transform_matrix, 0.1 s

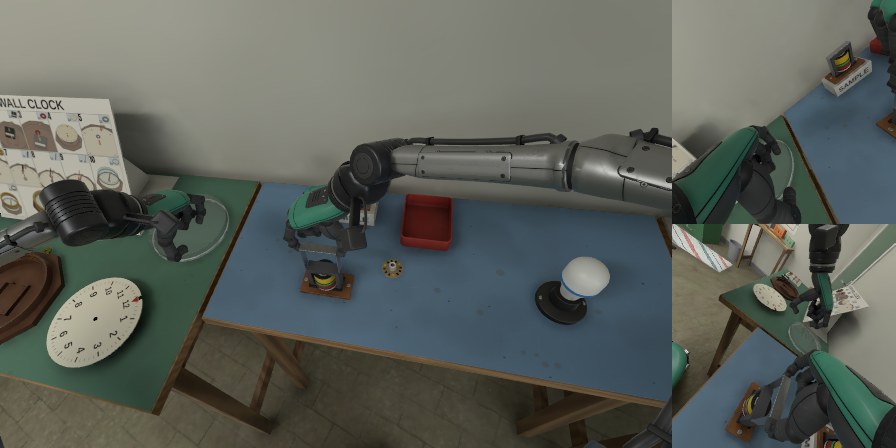R 481 -103 130, 0 1 -100, 29 96 1, 40, tips 15 9 124, 15 83 126, 6 45 63, -11 43 56, -22 42 51. L 538 122 131, -1 0 -100, -96 29 1, 31, tips 16 -15 108, 16 -79 108, 6 -44 75, -10 -40 66, -21 -39 60. Base. Camera 152 -158 617, 61 3 -79, -8 -99 -10
right matrix: -0.956 0.292 0.002 0.481 0.292 0.956 0.012 -0.103 0.001 0.012 -1.000 0.130; gripper: 0.040; thumb: 0.015 0.009 0.124; index: 0.015 0.083 0.126; middle: 0.006 0.045 0.063; ring: -0.011 0.043 0.056; little: -0.022 0.042 0.051
left matrix: -0.288 -0.957 -0.008 0.538 -0.957 0.288 0.001 0.122 0.002 0.008 -1.000 0.131; gripper: 0.031; thumb: 0.016 -0.015 0.108; index: 0.016 -0.079 0.108; middle: 0.006 -0.044 0.075; ring: -0.010 -0.040 0.066; little: -0.021 -0.039 0.060
base: 0.000 0.000 0.000

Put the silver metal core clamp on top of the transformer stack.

right matrix: -0.956 0.292 0.003 0.480 0.292 0.956 0.012 -0.103 0.001 0.012 -1.000 0.127; gripper: 0.025; thumb: 0.016 0.024 0.123; index: 0.016 0.069 0.125; ring: -0.010 0.042 0.056; little: -0.021 0.041 0.051
left thumb: 0.015 -0.015 0.108; index: 0.015 -0.079 0.109
